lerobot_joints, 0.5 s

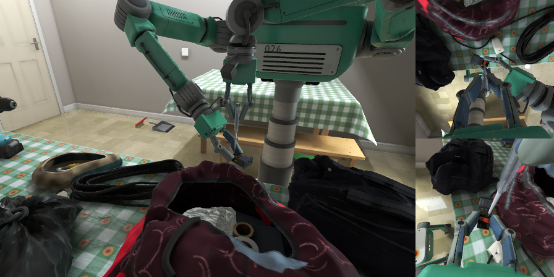R joints 110 40 37 120 -39 11 130, 480 -116 116, 36 74 -57, 90 -44 0, 24. L joints 114 -11 67 70 -57 -74 79, 484 -113 230, 0 0 -100, 13 -99 0, 11. Torso joints 322. Base. Camera 1013 -6 421, -85 -30 -43, -33 94 1
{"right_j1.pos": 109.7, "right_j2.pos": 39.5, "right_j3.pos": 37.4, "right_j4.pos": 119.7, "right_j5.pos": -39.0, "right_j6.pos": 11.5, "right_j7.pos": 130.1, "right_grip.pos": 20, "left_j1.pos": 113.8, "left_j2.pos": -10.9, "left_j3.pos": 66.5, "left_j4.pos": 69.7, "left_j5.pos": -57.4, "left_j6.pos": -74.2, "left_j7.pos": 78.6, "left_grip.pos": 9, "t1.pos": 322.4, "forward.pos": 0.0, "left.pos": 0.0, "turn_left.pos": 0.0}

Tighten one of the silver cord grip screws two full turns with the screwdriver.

{"right_j1.pos": 109.7, "right_j2.pos": 39.6, "right_j3.pos": 37.4, "right_j4.pos": 119.7, "right_j5.pos": -39.0, "right_j6.pos": 11.5, "right_j7.pos": 130.1, "right_grip.pos": 0, "left_j1.pos": 117.4, "left_j2.pos": -13.3, "left_j3.pos": 60.4, "left_j4.pos": 68.9, "left_j5.pos": -50.1, "left_j6.pos": -70.5, "left_j7.pos": 119.1, "left_grip.pos": 0, "t1.pos": 322.2, "forward.pos": 0.0, "left.pos": -0.1, "turn_left.pos": 0.0}
